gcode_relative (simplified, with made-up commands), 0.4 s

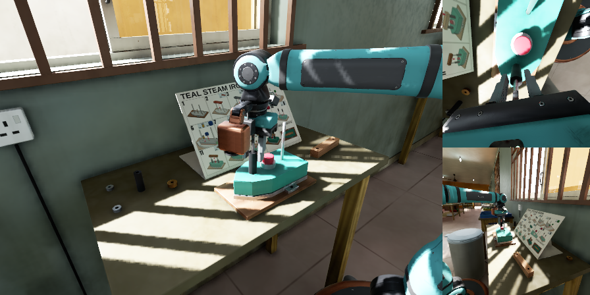R 398 264 130, 1 0 -100, -84 -54 -1, 34. Camera -101 584 448, 82 -37 -44, -43 -90 -5

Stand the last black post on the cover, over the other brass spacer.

G91 G1 X-7.6 Y19.5 Z44.6 A0.0 B0.0 C0.0 S39.0
